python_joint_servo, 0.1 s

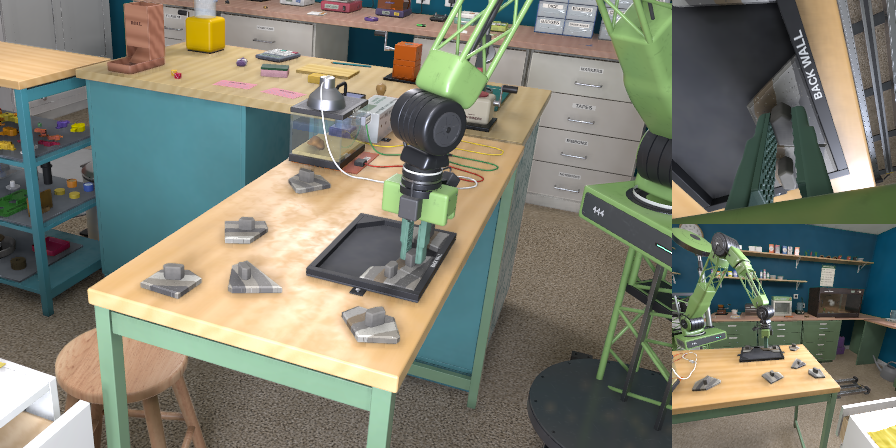R joints -12 37 113 0 31 153, 770 145 19, 0 0 -100, -62 78 0, 16. Torso joints 588. Base. Camera 1306 1069 554, -36 -84 -41, -93 37 6
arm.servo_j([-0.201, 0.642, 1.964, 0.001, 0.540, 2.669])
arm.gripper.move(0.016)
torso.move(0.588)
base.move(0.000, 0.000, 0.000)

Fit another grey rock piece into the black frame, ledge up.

arm.servo_j([-0.201, 0.642, 1.964, 0.000, 0.541, 2.671])
arm.gripper.move(0.046)
